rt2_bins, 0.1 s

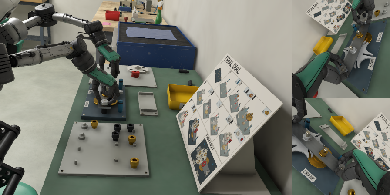R 544 -78 55, -1 1 -100, 98 18 -1, 15, tips 21 34 124, 23 61 124, 5 68 125, -10 42 57, -22 41 52. L 551 174 56, 0 0 -100, -79 61 1, 20, tips 23 -29 124, 25 -66 126, 6 -63 125, -9 -41 58, -21 -40 52. Base. Camera 575 -1062 505, 11 91 -40, 99 -9 9

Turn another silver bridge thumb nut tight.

0 128 128 128 128 127 114 255 127 127 129 128 128 128 128 128 128 128 128 128 128 128 128 128 128 128 128 128 113 243 128 128 128 128 128 128 128 128 128 128 127 127 128 128 128 128 128 128
